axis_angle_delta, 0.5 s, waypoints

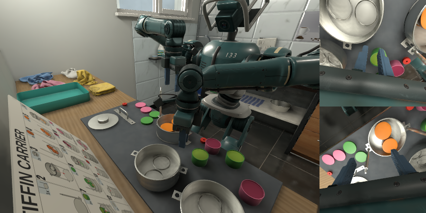R 378 -45 219, 0 0 -100, 29 96 0, 77. L 505 140 110, -1 0 -100, -90 -43 1, 22. Base. Camera 815 368 433, -59 -66 -47, -75 66 1

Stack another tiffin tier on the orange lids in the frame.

right position: -3.6 -9.4 -6.8; rotation: 0.04 0.03 -1.00 9.1
left position: 2.3 -5.8 -0.1; rotation: -0.57 -0.78 -0.26 0.2
base: 0.0 0.0 0.0
